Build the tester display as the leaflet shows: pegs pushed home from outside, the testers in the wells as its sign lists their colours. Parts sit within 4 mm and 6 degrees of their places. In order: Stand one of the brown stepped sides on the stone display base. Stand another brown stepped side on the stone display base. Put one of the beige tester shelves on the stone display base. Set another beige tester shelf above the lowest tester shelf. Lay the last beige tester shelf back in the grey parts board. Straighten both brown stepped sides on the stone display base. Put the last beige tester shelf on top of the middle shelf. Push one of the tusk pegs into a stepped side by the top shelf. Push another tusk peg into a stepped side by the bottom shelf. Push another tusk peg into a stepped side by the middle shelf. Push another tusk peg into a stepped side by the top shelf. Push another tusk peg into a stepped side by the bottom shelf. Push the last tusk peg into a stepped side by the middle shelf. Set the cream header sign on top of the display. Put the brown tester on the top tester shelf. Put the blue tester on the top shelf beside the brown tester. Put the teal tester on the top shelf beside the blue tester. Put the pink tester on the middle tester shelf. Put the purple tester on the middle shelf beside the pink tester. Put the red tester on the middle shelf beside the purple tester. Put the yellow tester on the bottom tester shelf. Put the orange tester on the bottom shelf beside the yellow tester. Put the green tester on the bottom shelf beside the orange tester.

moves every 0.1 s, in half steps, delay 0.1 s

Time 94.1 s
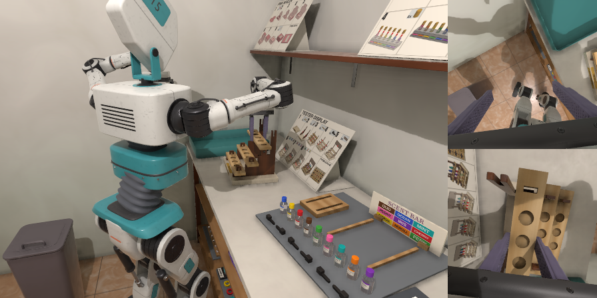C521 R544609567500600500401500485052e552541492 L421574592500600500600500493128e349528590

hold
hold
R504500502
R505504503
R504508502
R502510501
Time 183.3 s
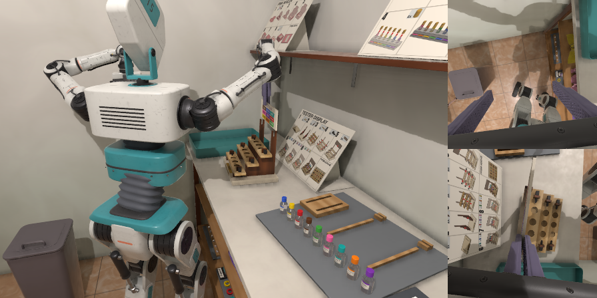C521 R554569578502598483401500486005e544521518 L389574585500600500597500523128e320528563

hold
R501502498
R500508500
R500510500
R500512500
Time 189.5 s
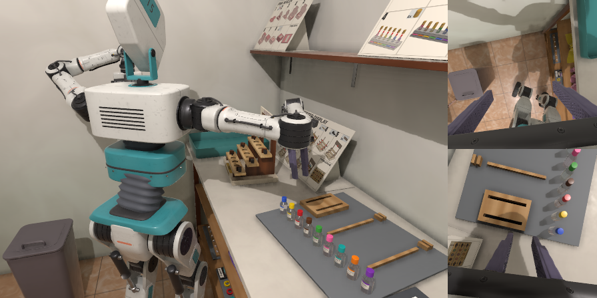C521 R576620487512596477411500454040e551556429 L391574586500600500598500520128e322529566

R501500498 B500500440
L502500501 B500500434
R499500497 B500500434
B500500439
R500500500 B500500448
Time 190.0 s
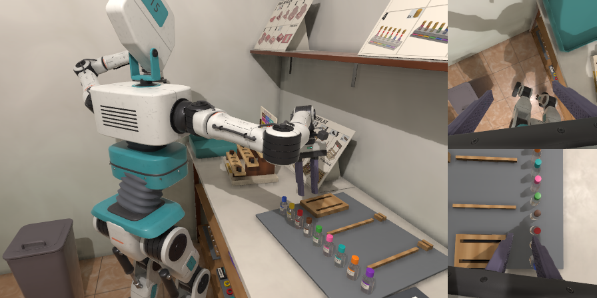C521 R573620453507597475403500476040e536556402 L416574591500600500600500498128e344528587

B500500460
R501500503 B500500476
L498500499
R500500504 L497500501
hold
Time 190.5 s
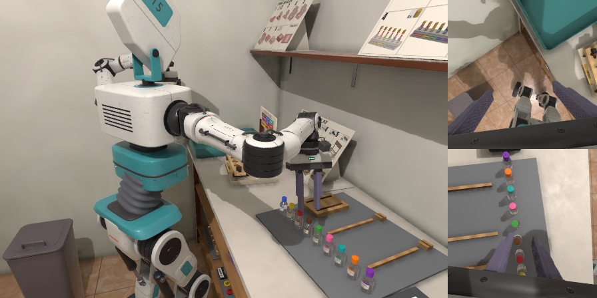C521 R568620434503597474401500488040e525556389 L430574591500600500599500485128e358528596

R500500500
hold
hold
hold
R507512508500500500494
R515526515
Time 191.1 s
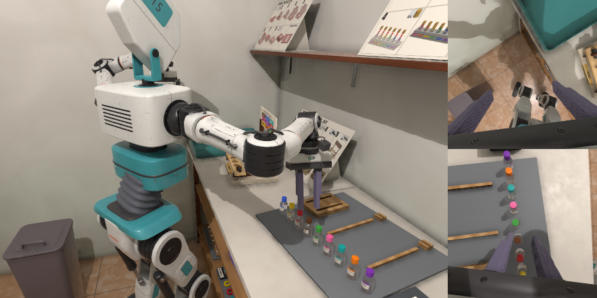C521 R569620435503597474401500488040e525556390 L429574592500600500599500485128e358529596

R511542513
R504554505
R502548501
R500536500
R499520502
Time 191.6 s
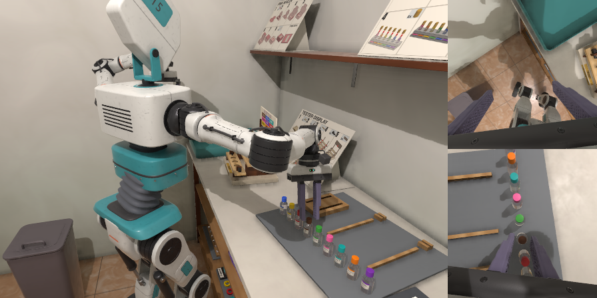C521 R571631437503596474401500488034e529555392 L429574592500600500599500485128e358529596

hold
hold
R500500500500498500466
hold
hold
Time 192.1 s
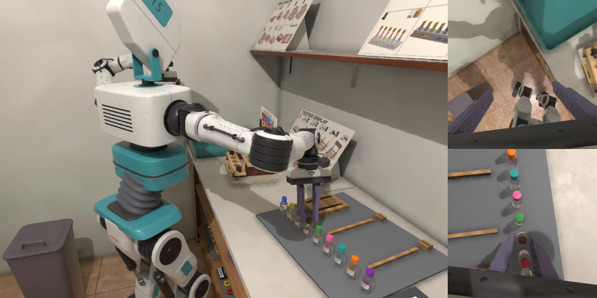C521 R571634437503596474401500487034e529554393 L429574592500600500599500485128e358529596

hold
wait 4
R500496500
R500482500
R501460498
R504430497500494500500e489508492
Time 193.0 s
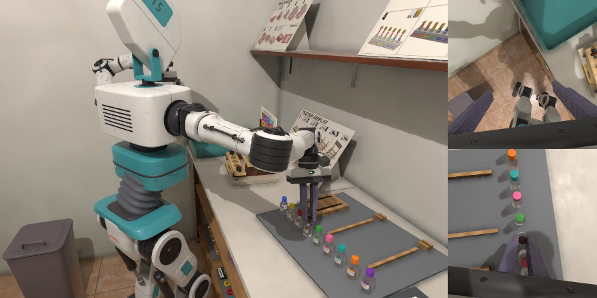C521 R571632437504596474401500487016e529554392 L430574592500600500599500485128e358529596

R503408499500488500500e492510493
R495404518500482500500
R483414543499480502500
R471440573499480502500
R462464595499480502500
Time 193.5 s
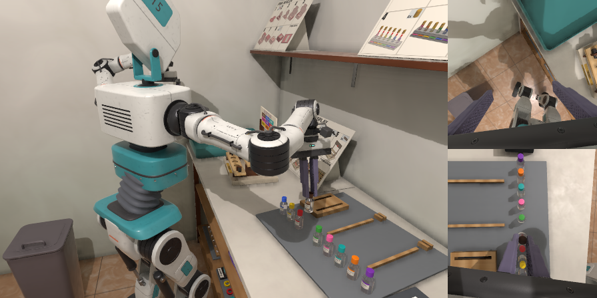C521 R569610441507597476403501475016e529555393 L429574592500600500599500485128e358528596

R456474601499482502500
R458476598499484502500
R469484574502486501500
R481490544502492501500
R486492529502494501500e517492527
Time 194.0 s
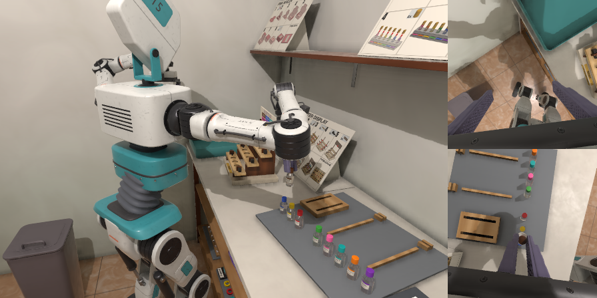C521 R559602466511596476409500459016e545553409 L430574592500600500599500485128e358528596

R486492529500494500500e516484525 Le501498498
R487492532500494500500
R486488534
R479486548500492500500
R468482576500486500500
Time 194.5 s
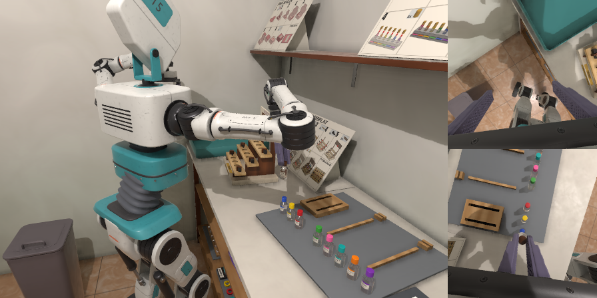C521 R556599474512597477411500455016e549549417 L429574592500600500599500485128e358528596

R461476597500482500500
R459476605501482503500e526454607
R463476605501482503500e513438602
R472474606502482501500e497424598
R478472607503482499500e484424596
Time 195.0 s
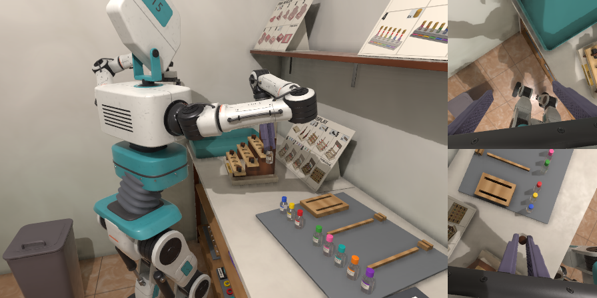C521 R546593499515596478419499442016e556538443 L430574592500600500599500485128e358528596

R484472610503482499500e480442596
R490472611502482501500e478462595
R496474612502480501500e468460592
R499474611503480499500e463466589
R499472611503482499500e461482588
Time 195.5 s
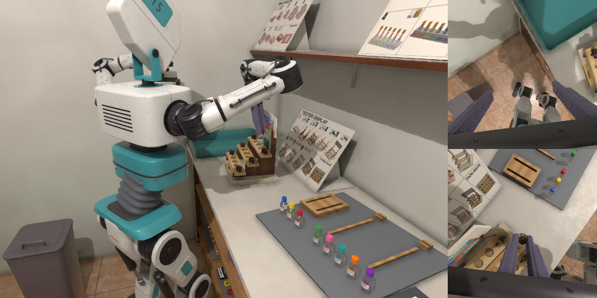C521 R542586529518596481430499429016e550522470 L430574592500600500599500485128e358528596

R499474611503482499500
R501474612503480499500
R501474612503480499500
R501476612503480499500
R504498602504480497500
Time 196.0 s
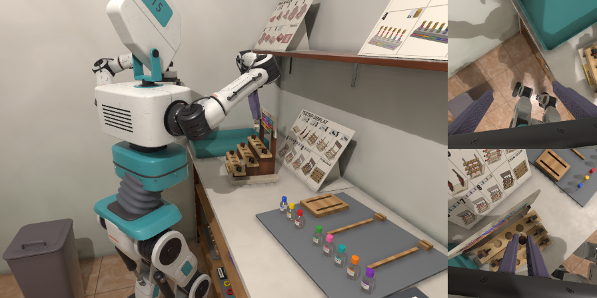C521 R541579560520597484443499418016e536520496 L430574592500600500599500485128e358528596

R510540583504476497500
R516576554501476498500
R519596524501482498500
R515588506503488499500
R509562500502494501500
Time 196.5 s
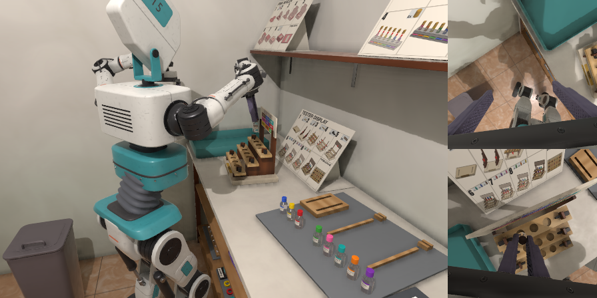C521 R542588579523597489459499409016e528530511 L429574592500600500599500485128e358528596

R503534499
R501514498
hold
hold
hold
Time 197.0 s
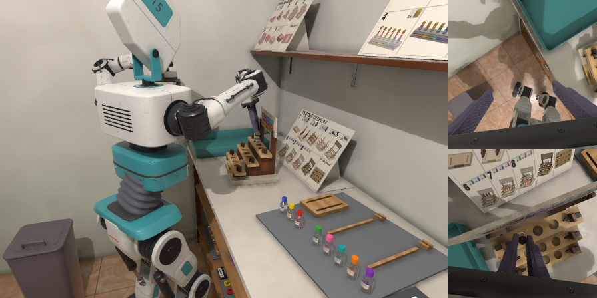C521 R543600579524597491463500407016e531534510 L429574592500600500599500485128e358528596

R500502500
R500506500
R498510499
R498512499498498499500
R500510500
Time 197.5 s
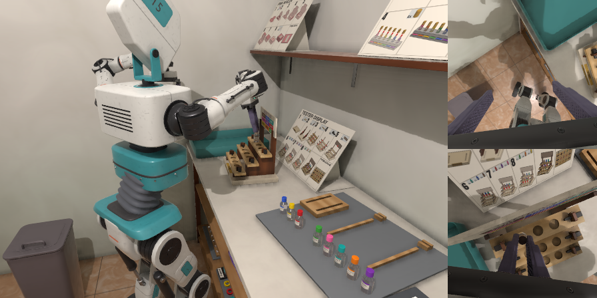C521 R543601579524597491463500407016e531535510 L430574592500600500599500485128e358528596

R500510500500500500500
R500510500
R500512500
R500514500
R500500500
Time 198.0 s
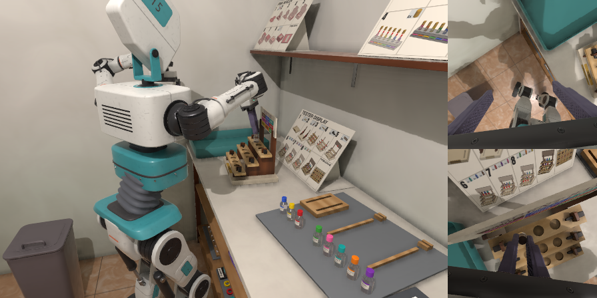C521 R543604579524597491463500407016e531536510 L429574592500600500599500485128e358528596

hold
hold
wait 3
R500502500500500500515
R500502500500500500513
hold
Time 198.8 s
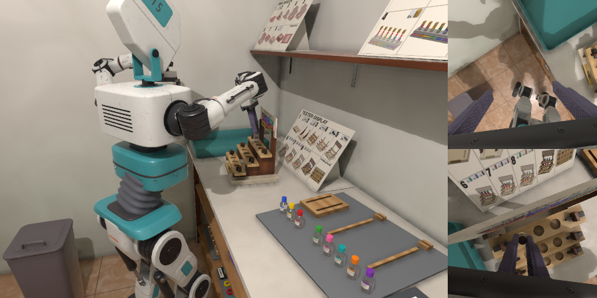C521 R543604579524597491463500407016e531536510 L429574592500600500599500485128e358528596

hold
R500498500
R500482500
R499462497
R491456470500504500500
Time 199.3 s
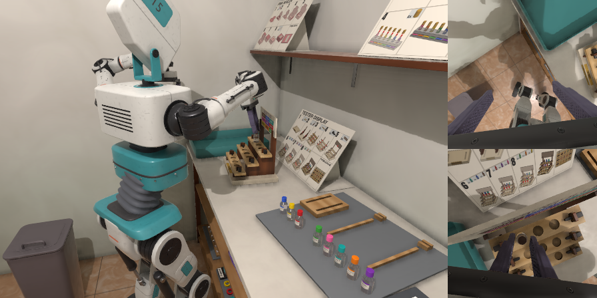C521 R543601578524597490463500407031e531535510 L430574592500600500599500485128e358528596

R481464435500510500500
R475474411500512500500
R471482402499512502500
R474490397499514502500
R482498395497516501510
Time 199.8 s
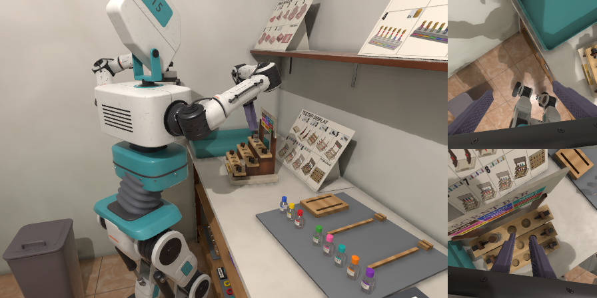C521 R538594561524597489456501410029e540527496 L430574592500600500599500485128e358528596

R493508396497516501500
R502518396497516501500e534500421
R514528398497514501500e532506417
R523534403499514502500e530518416
R527540405498514504500e526524414
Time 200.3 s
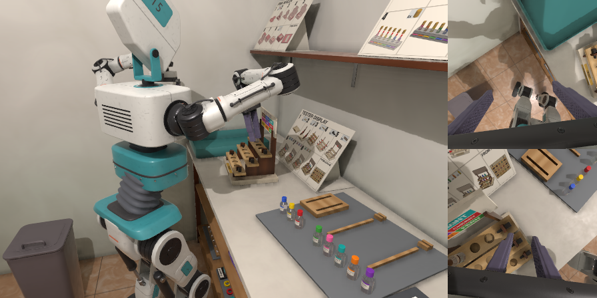C521 R538598531522596486444501417039e551526473 L429574592500600500599500485128e358528596

R528542406497514501500
R529542409498514499500
R529540409497514501500
R531540410497514501500
R531542410498514499500
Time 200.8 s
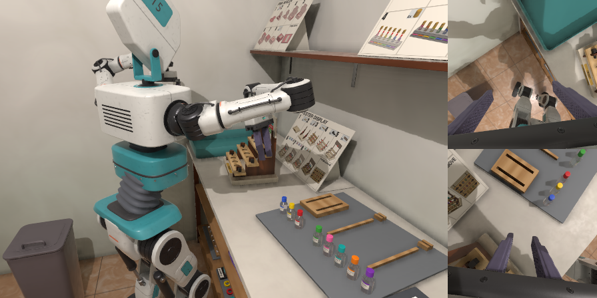C521 R545608508520597483434500425039e556534449 L429574592500600500599500485128e358528596

R529540409500514500500
R529540409500514500500
R530540407498512499500
R531540410498512499500
R526534423498512499500
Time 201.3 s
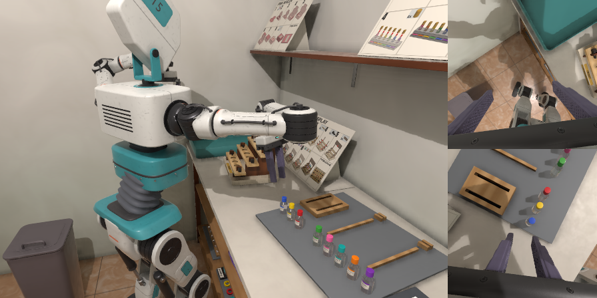C521 R553619483517597481425500434039e551548421 L430574592500600500599500485128e358528596

R518526442498510499500
R511514467
R504504489
hold
hold
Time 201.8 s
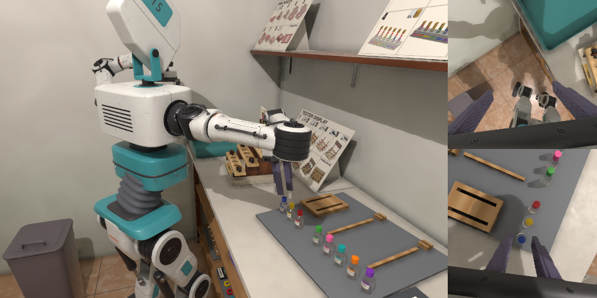C521 R558625469516597479421500439039e544555408 L429574592500600500599500485128e358528596

R500500500
R500502500500500500495
R499514502
R497530505
R499538506
R501536503
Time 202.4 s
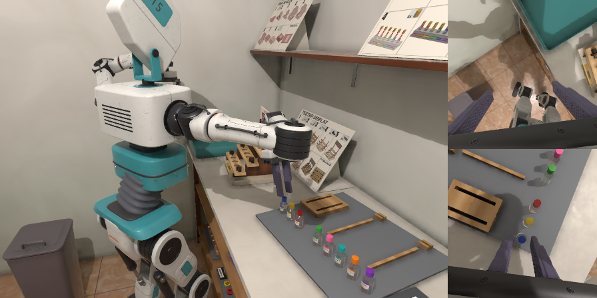C521 R557628470516596479421500439034e545555409 L429574592500600500599500485128e358528596

R500524500
R498510499
hold
hold
R500500500500500500466
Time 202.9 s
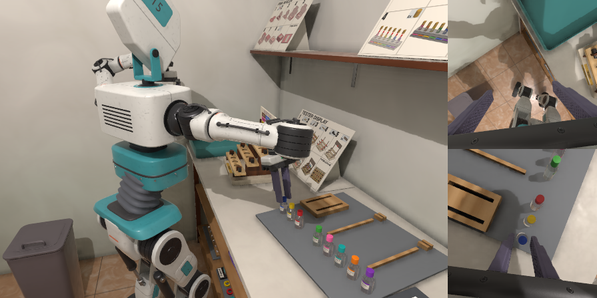C521 R557634470516596479421500439034e546555410 L430574592500600500599500485128e358528596

hold
hold
hold
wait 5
R500486500
R500468504
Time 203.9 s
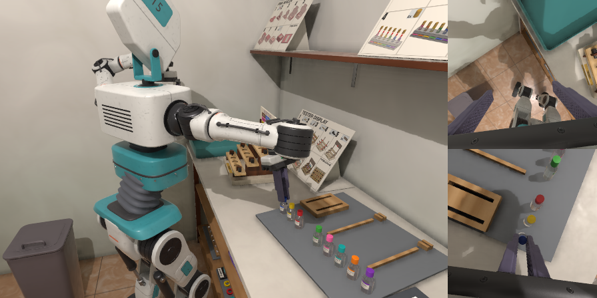C521 R557634470516596479421500439016e546555410 L429574592500600500599500485128e358528596

R489452528499498502500
R477444558499496502500
R468444580500494500500
R463448589500494500500
R462450591500494500500e531444601
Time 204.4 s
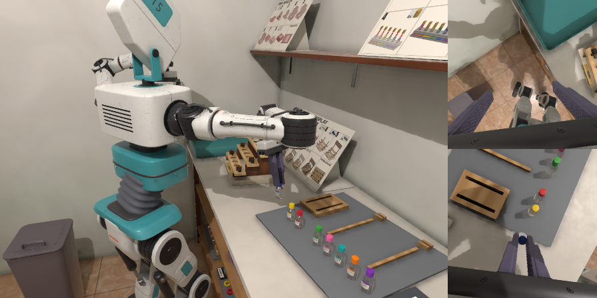C521 R553621481517596480423500437016e551549421 L430574592500600500599500485128e358528596

R465448590502492501500
R466446591502492501500
R468448592501492503500
R477446592502492501500
R486444593500492500500
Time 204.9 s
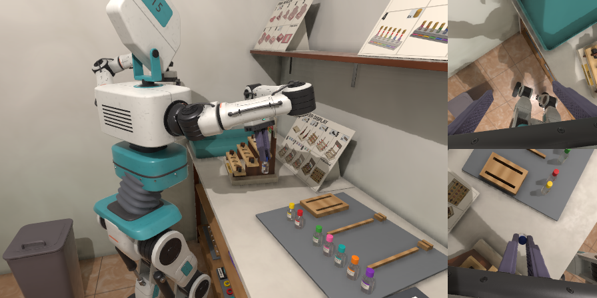C521 R543607506517597481427499432016e556536449 L430574592500600500599500485128e358528596

R494442595500494500500
R503442595503492499500e477464581
R511442593503492499500
R517440591501492498500
R517444594501492498500e457464575
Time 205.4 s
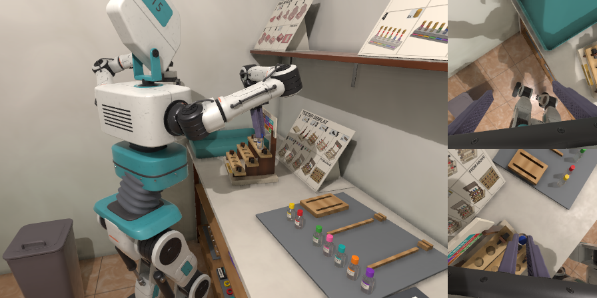C521 R542592530518597482431499427016e551526473 L430574592500600500599500485128e358528596

R518452596501492498500e449464577
R513484594501492498500
R508528591503490499500
R504566577503490499500
R499584561501492498500
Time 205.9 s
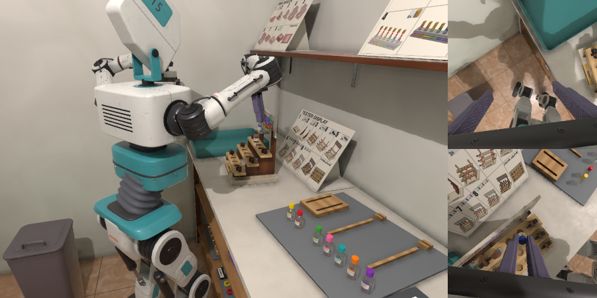C521 R545582555519597482437498423016e539523495 L429574592500600500599500485128e358528596

R499574536502496496500
R500552513
R502528501
hold
hold
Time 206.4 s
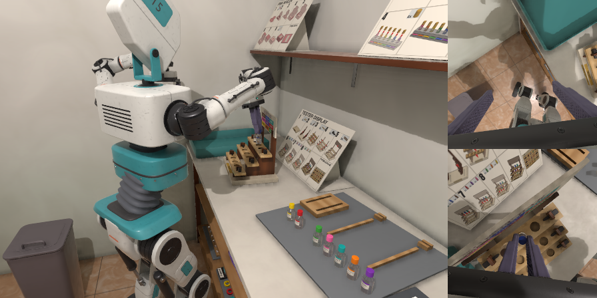C521 R545599567521597484440500420016e537531503 L430574592500600500599500485128e358528596

hold
R500502500
R500506500
R500510500
R500512500
R500512500
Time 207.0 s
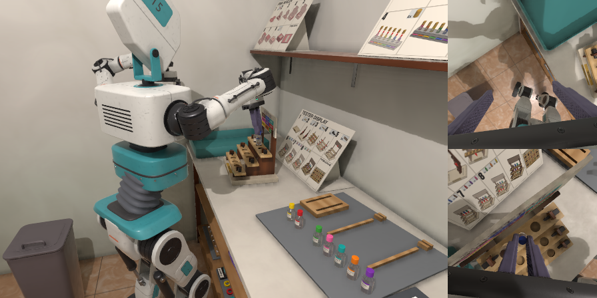C521 R545601567521597484440500420016e537532503 L430574592500600500599500485128e358528596

R500512500
R500510500
R500510500
R500512500
R500514500
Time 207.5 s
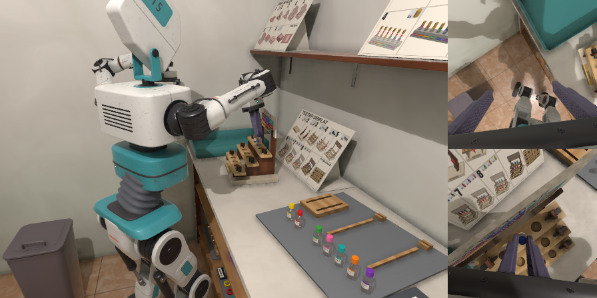C521 R545604567521597484440500420016e537533503 L429574592500600500599500485128e358528596

R502500501
hold
hold
hold
hold
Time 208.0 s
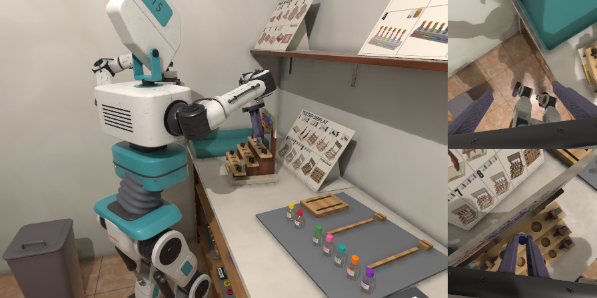C521 R545604567521597484440500420016e537533503 L429574592500600500599500485128e358528596

hold
R498502499500500500515
R498502499500500500513
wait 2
R500490500
R500470500
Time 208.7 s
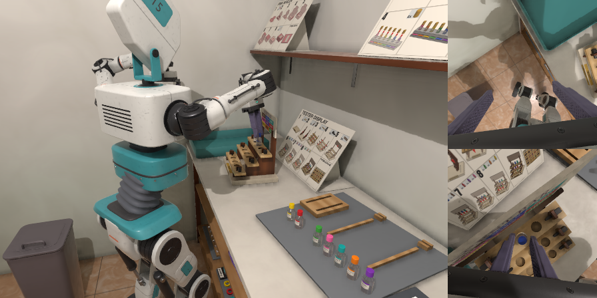C521 R545604567521597484440500420031e538533503 L430574592500600500599500485128e358528596

R497456485
R488460448500502500500
R483470414500504500500
R480478398499504502500
R480486394499506502500
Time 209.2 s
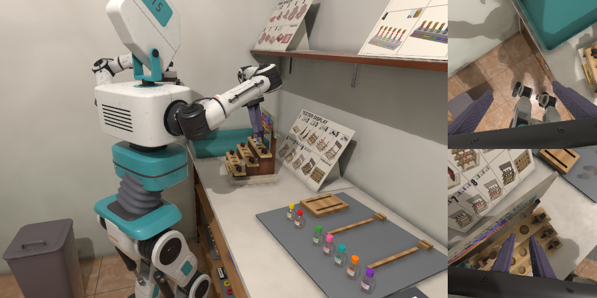C521 R543595556521597485439501421029e542527493 L429574592500600500599500485128e358528596

R489494391499506502500
R500500391497506501510e530494407
R512508390497506501500
R520516392497506501500
R528522394497506501500
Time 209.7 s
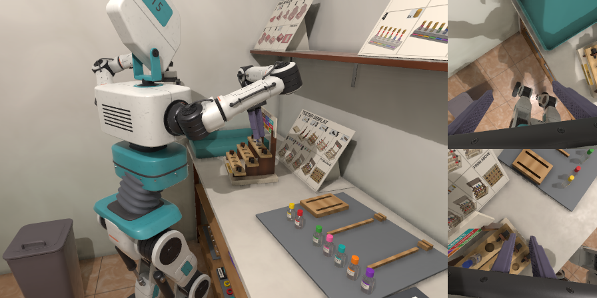C521 R541594527520597484436501423029e552525467 L429574592500600500599500485128e358528596

R535524398497506501500
R537526399497506501500
R537526399497506501500
R537528399497506501500
R536526401498506499500
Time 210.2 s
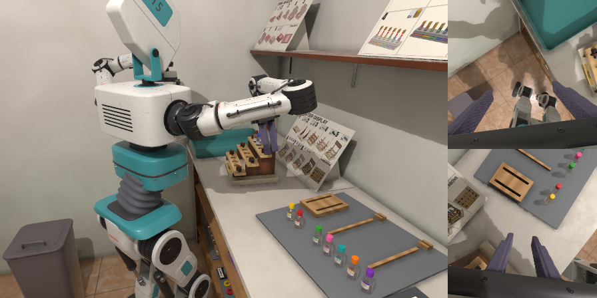C521 R549600502519597483432500426039e555536438 L430574592500600500599500485128e358528596

R536526401500506500500
R537526399
R537526399498504499500
R536524401496506498500
R536526401498506499500e436566429
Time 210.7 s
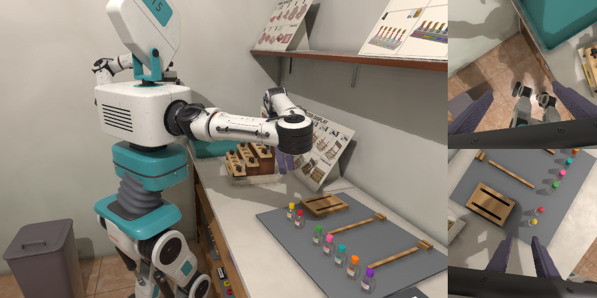C521 R560608471518597482429500430039e545553409 L430574592500600500599500485128e358528596

R537526402498506499500e433552434
R537526402e433526443
R538526400498504499500e431506447
R538524400498506499500e434484450
R537524399498506499500e441476461
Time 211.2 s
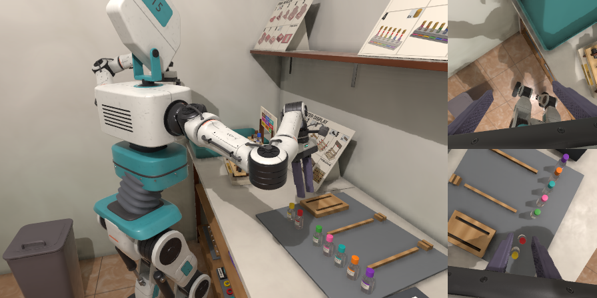C521 R570615444516597481425500434039e526564391 L429574592500600500599500485128e358528596

R537524399498506499500e445490468
R538524400e452502476
R537526402499504497500e461506483
R534524409499506497500e472506489
R527520426
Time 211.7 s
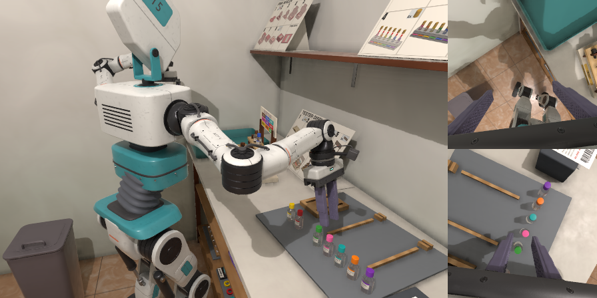C521 R579621419515597480422500437039e512562383 L430574592500600500599500485128e358528596

R519514449498502499500
R509506475
hold
hold
hold
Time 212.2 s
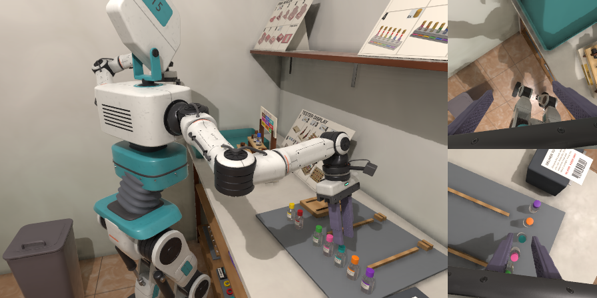C521 R584625405515597479421499439039e509562382 L430574592500600500599500485128e358528596

R499518502500500500495
R498534504
R499538502
R499534502e498506499
R499522502e496512500
